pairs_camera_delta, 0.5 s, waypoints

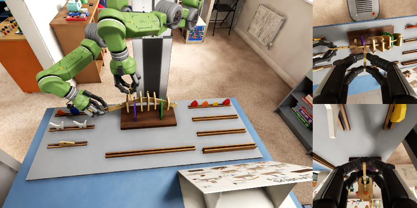R -257 34 789, 61 48 63, -11 -73 67, 0, tips 18 -5 145, 18 4 145, -18 7 146, -18 -8 146. L -109 -65 673, 9 66 74, 99 -3 -10, 0, tips 18 8 145, 18 -8 146, -18 -7 146, -18 8 146. Base. Camera 698, 4 -68 -74

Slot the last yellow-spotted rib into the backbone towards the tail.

R: position x=+0 y=+0 z=+0 thumb thumb_x=+0 thumb_y=+24 thumb_z=-14 index index_x=+0 index_y=-33 index_z=-24 middle middle_x=+0 middle_y=-37 middle_z=-26 ring ring_x=+0 ring_y=+35 ring_z=-24 | L: position x=-60 y=+27 z=+42 rotation rx=-0.9 ry=-6.1 rz=-6.5 thumb thumb_x=+0 thumb_y=-24 thumb_z=-15 index index_x=+0 index_y=+35 index_z=-24 middle middle_x=+0 middle_y=+36 middle_z=-25 ring ring_x=+0 ring_y=-36 ring_z=-25 | base forward=+0 left=+0 turn_left=+0.0
